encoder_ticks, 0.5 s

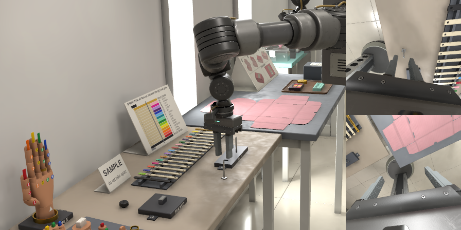R joints 139 17 -124 139 -46 20 -155, 356 -150 297, 0 0 -100, 0 -100 0, 110. L joints 101 70 -126 131 -68 -13 53, 332 423 86, 0 0 -100, 100 -8 0, 30. Torso joints 765. Camera -532 1737 665, 60 -75 -28, -79 -61 -6
3632,2247,642,3624,1529,2280,285,110,3196,2845,617,3538,1273,1895,2646,30,765

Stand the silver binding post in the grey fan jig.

3633,2247,643,3624,1529,2282,286,110,3142,2840,637,3516,1294,1871,2628,30,764
